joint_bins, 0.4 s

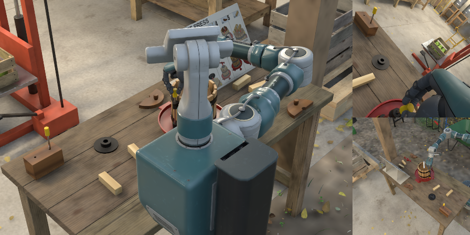R joints 96 82 -102 91 100 -48 -15, 541 -423 248, -1 1 -100, 94 34 0, 8, tips 14 33 125, 24 54 125, 6 58 125, -10 42 58, -22 40 53. Torso joints 698. Base. Camera -553 642 1258, 57 -56 -59, -70 -71 0

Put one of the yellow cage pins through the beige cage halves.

119 126 126 127 128 139 126 0 128 128 128 128 128 128 128 128 128 128 128 128 128 128 128 128 128 128 128
